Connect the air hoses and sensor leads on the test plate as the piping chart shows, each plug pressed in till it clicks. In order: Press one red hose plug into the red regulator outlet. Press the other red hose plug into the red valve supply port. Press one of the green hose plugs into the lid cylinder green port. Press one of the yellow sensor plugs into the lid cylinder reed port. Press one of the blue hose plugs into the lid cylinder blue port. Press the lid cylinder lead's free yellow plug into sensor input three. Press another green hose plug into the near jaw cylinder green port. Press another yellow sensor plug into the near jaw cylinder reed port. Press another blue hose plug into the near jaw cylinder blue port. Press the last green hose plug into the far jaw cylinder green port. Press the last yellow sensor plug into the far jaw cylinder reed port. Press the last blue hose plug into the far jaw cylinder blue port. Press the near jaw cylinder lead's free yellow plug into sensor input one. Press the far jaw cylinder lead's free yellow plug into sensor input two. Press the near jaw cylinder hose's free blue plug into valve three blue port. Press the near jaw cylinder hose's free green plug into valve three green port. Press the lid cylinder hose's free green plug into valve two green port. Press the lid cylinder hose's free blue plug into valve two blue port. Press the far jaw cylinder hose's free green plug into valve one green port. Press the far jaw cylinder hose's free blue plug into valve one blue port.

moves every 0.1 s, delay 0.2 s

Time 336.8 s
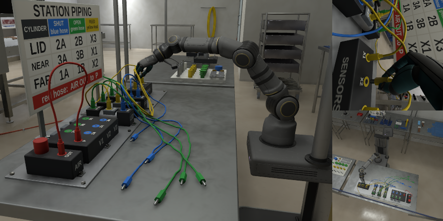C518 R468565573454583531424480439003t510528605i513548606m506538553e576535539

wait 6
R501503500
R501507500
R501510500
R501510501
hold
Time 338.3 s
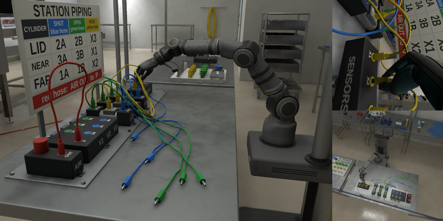C518 R468568573453583531424480439002t510528605i513549606m506538553e577535539

Rt506525489i505474487
R500501501500500499500t507531484i507469482
R500501501500500498500t507532484i507468481
R500501501500500497500
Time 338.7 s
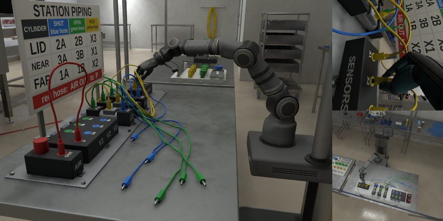C518 R468568573453583531424480439001t509529604i513549606m506538553e577535539

R500501502500500497500
R500502502500500497500
R500502503499500497500
R501506503
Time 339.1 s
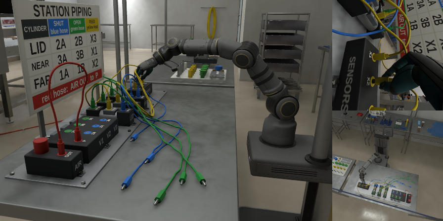C518 R468568573456584531423482438001t509530604i513549606m506538553e576536539

R501510504
R502514505
R502514506
R501514506
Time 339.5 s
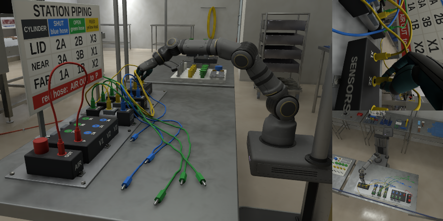C518 R468569573457585530423483438000t508530604i513549606m506538553e575536539

R501512506
hold
R501508506
hold
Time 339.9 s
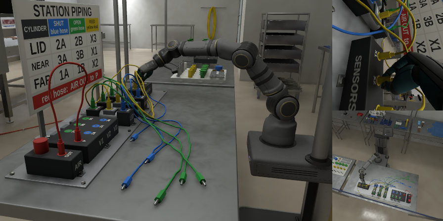C518 R469571573457585530423482438000t506533603i513550606m506538553e575536540

R501508506501501498500
hold
hold
hold
R500503503
